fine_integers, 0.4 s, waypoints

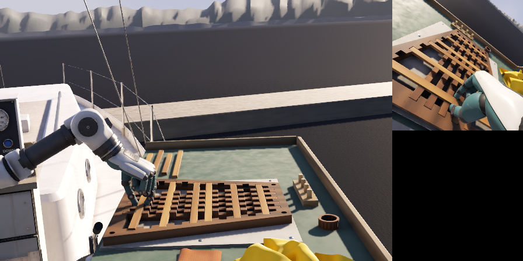R 598 -280 35, 1 7 -100, 96 -27 -1, 5, tips 15 33 124, 16 59 125, 7 45 63, -10 43 56, -22 42 51. Base. Camera 464 -1411 448, 23 95 -21, 97 -25 -5
59844,-28036,3496,-24597,-18644,-764,463,1530,3263,12442,1570,5939,12512,675,4511,6340,-1001,4288,5635,-2186,4164,5106,0,0,0

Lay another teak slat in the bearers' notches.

59757,-28049,3171,-24819,-18840,-1103,0,1620,4095,12230,1667,5305,12323,671,4519,6342,-1012,4311,5628,-2121,4082,5148,27,-1,-1
